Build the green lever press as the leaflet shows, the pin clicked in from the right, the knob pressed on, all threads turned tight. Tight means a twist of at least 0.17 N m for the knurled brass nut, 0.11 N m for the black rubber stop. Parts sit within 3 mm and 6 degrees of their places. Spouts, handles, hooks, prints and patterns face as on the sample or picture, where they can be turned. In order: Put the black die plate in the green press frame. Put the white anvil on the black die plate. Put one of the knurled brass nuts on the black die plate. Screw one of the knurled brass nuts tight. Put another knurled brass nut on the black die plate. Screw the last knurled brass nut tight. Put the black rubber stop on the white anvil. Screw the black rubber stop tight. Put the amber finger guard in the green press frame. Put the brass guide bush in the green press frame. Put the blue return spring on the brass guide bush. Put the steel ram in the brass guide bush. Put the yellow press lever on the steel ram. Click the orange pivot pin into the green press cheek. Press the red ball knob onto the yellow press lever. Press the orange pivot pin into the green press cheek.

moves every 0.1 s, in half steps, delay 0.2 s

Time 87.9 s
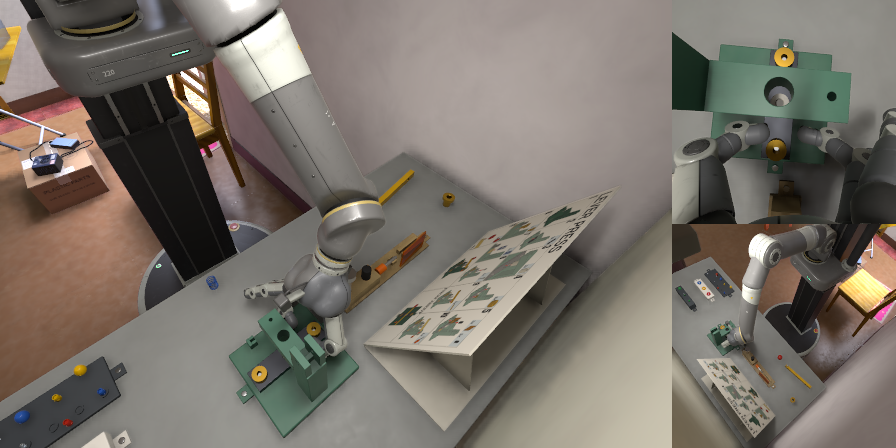C549 R485655315469590470431500572033t500471658i530624657m500527660r470621660e457507354

R516498535507500490500t500499500
R530498535510500487500
R540500519511500489500m500497499
R533500509508500491500m500495499
R495500534506500494500
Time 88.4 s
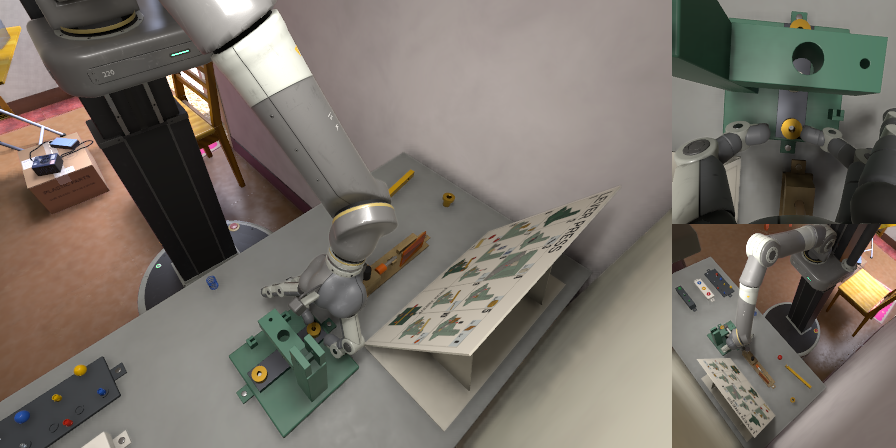C549 R493655319477595478431500573037t500471658i530624657m500531661r470621660e454509351

R457500556
R459498530497500503500m500499499
R483498483493500507500m500501500
R482500458490500513500
R464500454487500513500
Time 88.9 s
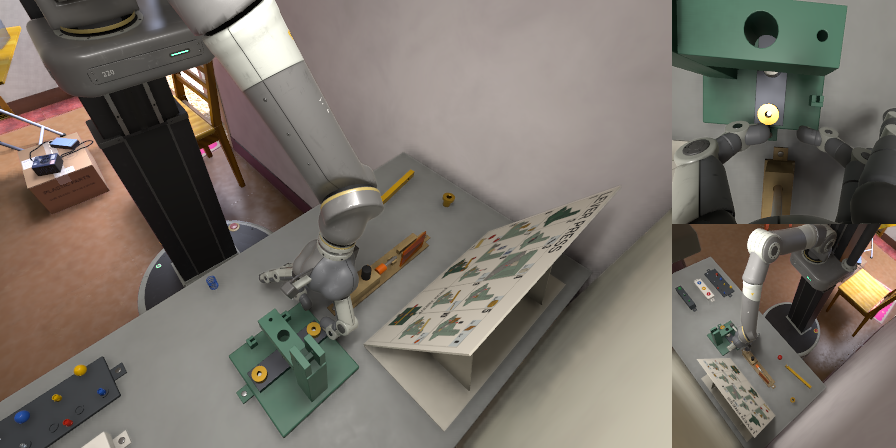C549 R489655326478595479431501572032t500471658i530624657m500526660r470621660e454504352

R450500477489502511500t500502500
R457500489490502510500
R508502472t500504499
R552502450500500500500
R543500472506500497500t500501500
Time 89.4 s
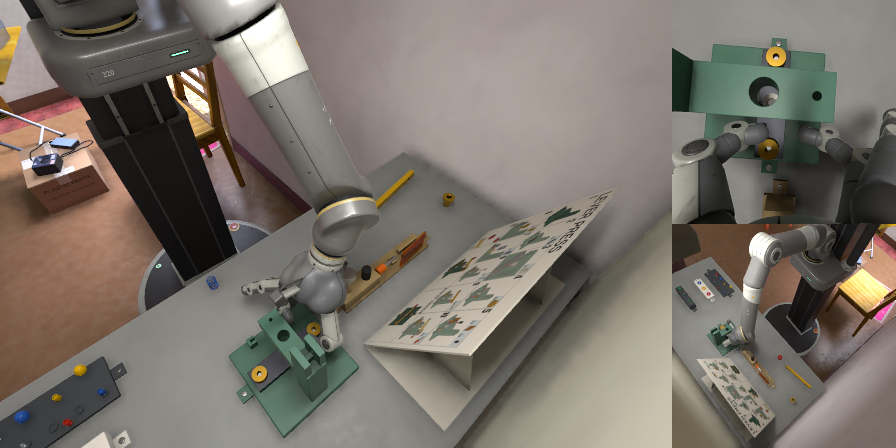C549 R481655318469590470431500573034t500470658i530624657m500527660r470621660e457506355

R516500515507500493500
R516498535508500489500
R530498535510500487500m500498499
R540500516510500490500
R533500509508500491500m500495498
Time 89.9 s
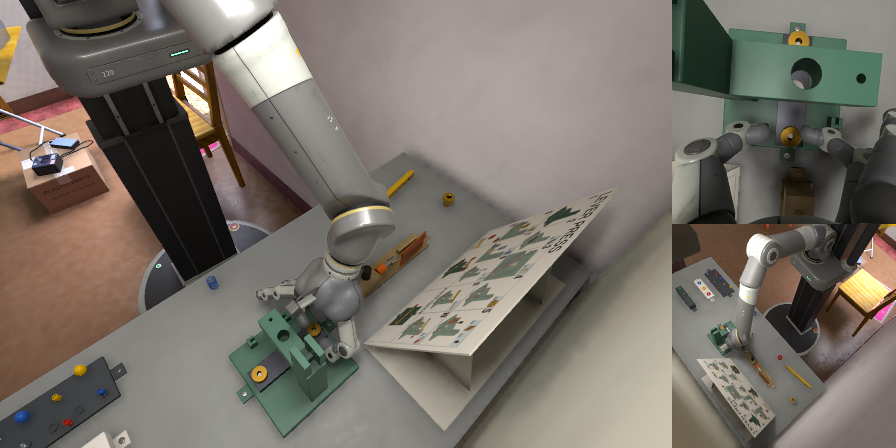C549 R490655317474593476431500573036t500471658i530624657m500530661r470621660e456509352

R495500534
R456500557m500494498
R459500530499500501500m500499500
R483498483494500506500m500501501
R482500458489500511500
